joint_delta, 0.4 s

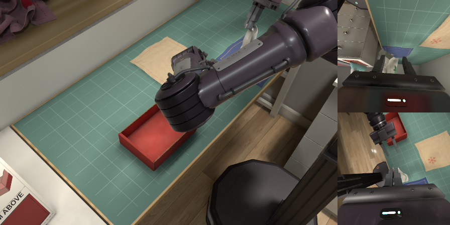R joints 65 56 -78 129 -63 -5 -96, 349 -55 325, 0 50 -86, 95 -28 -16, 3. L joints 44 57 -88 106 -32 4 32, 351 67 170, 0 -70 -71, 100 -1 1, 48. Torso joints 921. Base. Camera -25 783 979, 39 -47 -79, -74 -67 3

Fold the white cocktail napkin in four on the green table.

R502497498500501498465497 L496499502498504507508500 B500500500
